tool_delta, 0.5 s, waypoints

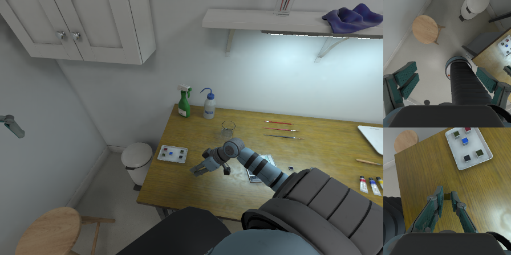R 23 643 369, -56 83 9, 45 20 87, 18. L -483 299 229, 0 100 0, 81 0 58, 120. Camera 695, 0 71 70, 100 0 0

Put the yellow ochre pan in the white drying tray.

R602546547515495474490 L500500500500500500500
